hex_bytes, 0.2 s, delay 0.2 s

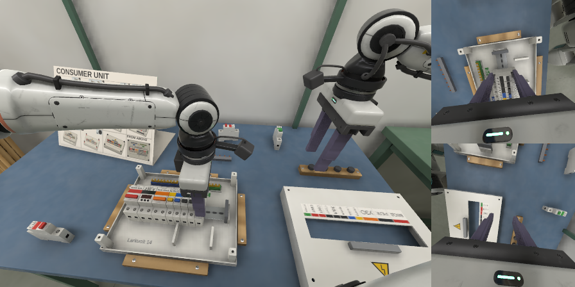R 250 309 299, 0 100 0, 9 0 100, 55. L -34 394 230, -1 100 0, -9 0 -100, 55. Base. Camera 472, 0 67 75, 100 0 0

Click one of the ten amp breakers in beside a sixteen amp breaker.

80080080080080080091C68F86E71780A8019AF85C800800800
